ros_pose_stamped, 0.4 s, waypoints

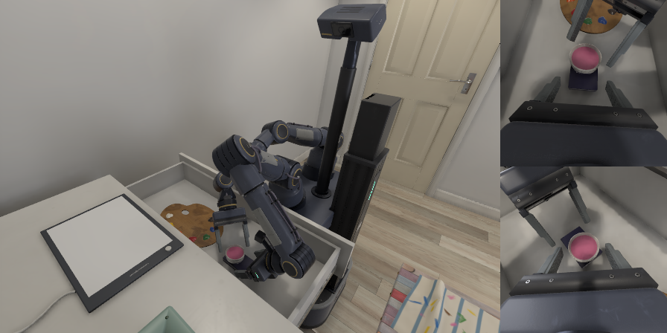R 50 490 53, -62 41 -67, 55 83 0, 82. L -23 500 34, 72 0 -69, 0 -100 1, 88. Camera -344 900 710, 54 -66 -52, -76 -65 3
right_pose: {position: {x: 0.0495, y: 0.4899, z: 0.0532}, orientation: {x: -0.265, y: -0.875, z: -0.116, w: 0.389}}
right_gripper: {position: 0.0820}
left_pose: {position: {x: -0.0234, y: 0.4997, z: 0.0342}, orientation: {x: 0.920, y: 0.002, z: 0.391, w: 0.002}}
left_gripper: {position: 0.0880}

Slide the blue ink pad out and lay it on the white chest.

right_pose: {position: {x: 0.0387, y: 0.4976, z: 0.0376}, orientation: {x: -0.267, y: -0.874, z: -0.119, w: 0.387}}
right_gripper: {position: 0.0560}
left_pose: {position: {x: -0.0095, y: 0.4991, z: 0.0179}, orientation: {x: 0.921, y: -0.001, z: 0.390, w: 0.003}}
